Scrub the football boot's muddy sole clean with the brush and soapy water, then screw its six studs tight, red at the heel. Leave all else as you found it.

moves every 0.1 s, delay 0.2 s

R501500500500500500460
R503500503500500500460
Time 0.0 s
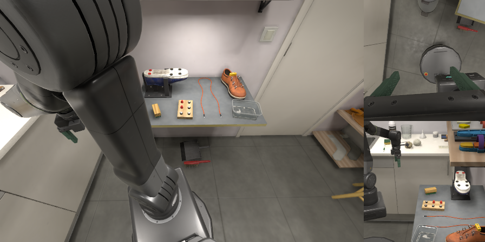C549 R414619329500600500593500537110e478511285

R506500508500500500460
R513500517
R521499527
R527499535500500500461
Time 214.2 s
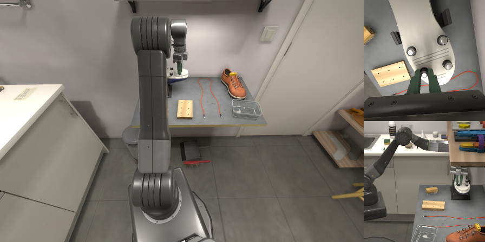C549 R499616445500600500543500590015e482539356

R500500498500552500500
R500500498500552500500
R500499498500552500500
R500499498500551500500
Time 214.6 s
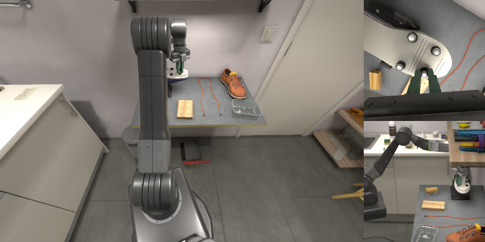C549 R499616445500600500594500535015e482539356

R500499498500551500500
R500499498500552500500
R500499498500552500500
R500499498500552500500
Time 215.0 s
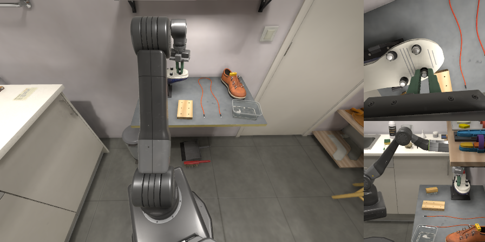C549 R499616445500600500592500460015e482539356

R500499498500552500500
R500499498500552500500
R500499498500552500500
R500499498500552500500
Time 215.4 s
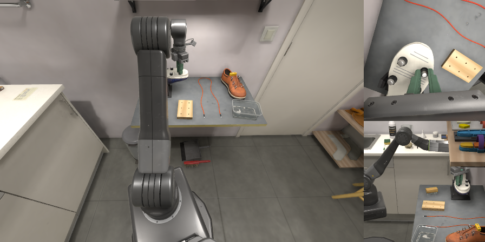C549 R499616445500600500538500408015e482539356

R500499498500551500500
R500499498500551500500
R500499498500552500500
R500499498500549500500
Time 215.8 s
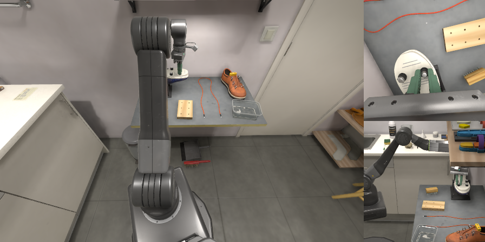C549 R499616445500600500464500407015e482540356

R500499498500531500500
hold
hold
hold
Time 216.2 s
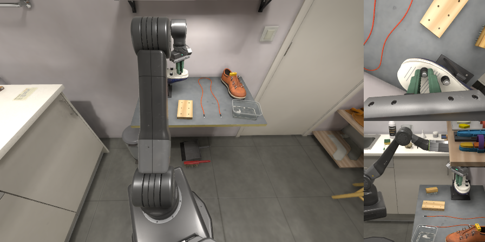C549 R499616445500600500419500441015e482540356

R500499498500500500510
hold
hold
hold
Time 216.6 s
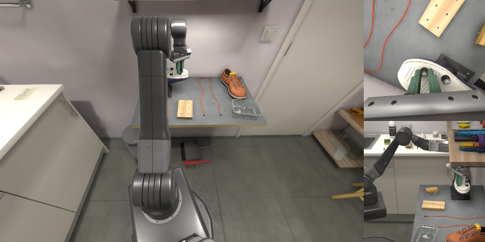C549 R499616445500600500419500441015e482540356

R500499498
hold
R499499499500487500500
R499499499500466500500
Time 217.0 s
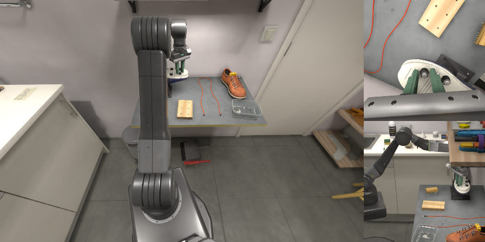C549 R499616445500600500419500441025e482540356

R499499499500451500500
R500499499500447500500
R500499499500446500500
R500499498500446500500
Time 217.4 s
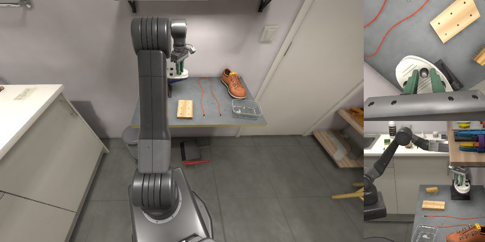C549 R499616445500600500460500408025e482540356

R499499498501446500500
R499499499501446500500
R499498499500446500500
R499499499500446500500
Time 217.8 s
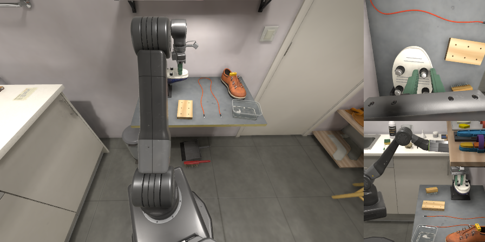C549 R499617445500600500538500407025e482539355

R500499499500445500500
R500499498500445500500
R500499498500446500500
R499499499500446500500
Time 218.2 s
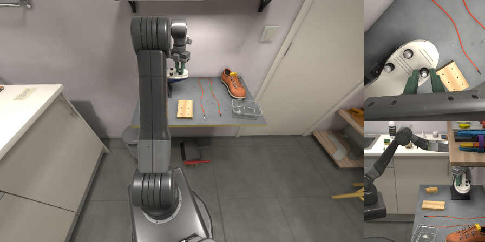C549 R499616445500600500593500464025e482539356

R499499499500446500500
R499499499500446500500
R500499498501446500500
R500499499501446500500
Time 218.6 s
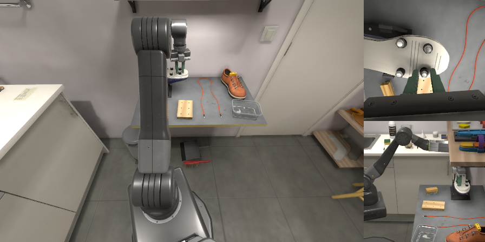C549 R499616445499600500591501542025e482540356

R500499499500446499500
R499499499500446499500
R499499498500445500500
R499498498500445500500
